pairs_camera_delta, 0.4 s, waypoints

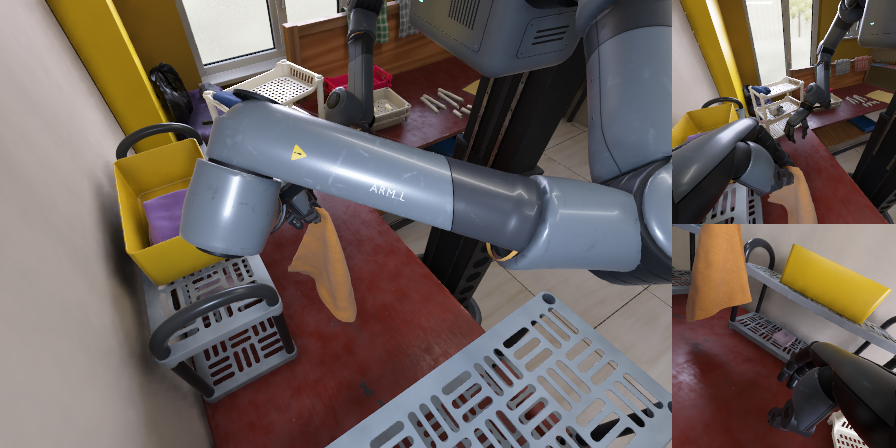R -40 -84 862, 9 81 58, -82 39 -42, 38, tips 17 20 123, 26 74 125, 6 74 125, -15 74 121. L -37 -19 498, 47 37 80, 48 65 -59, 0, tips 15 -39 124, 24 -52 126, 6 -45 123, -13 -47 121. Base. Camera 743, -3 -66 -75

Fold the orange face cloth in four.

R: position x=-5 y=+11 z=-28 rotation rx=-7.4 ry=+11.7 rz=-2.6 grip=+1 thumb thumb_x=+0 thumb_y=+0 thumb_z=+0 index index_x=+0 index_y=+0 index_z=+0 middle middle_x=+0 middle_y=+0 middle_z=+0 ring ring_x=+0 ring_y=+0 ring_z=+0 | L: position x=+8 y=+0 z=+0 rotation rx=+3.1 ry=+6.0 rz=+4.9 thumb thumb_x=+4 thumb_y=-21 thumb_z=-8 index index_x=-1 index_y=+15 index_z=-6 middle middle_x=+0 middle_y=+2 middle_z=-1 ring ring_x=+0 ring_y=+0 ring_z=+0 | base forward=+0 left=+0 turn_left=+0.0
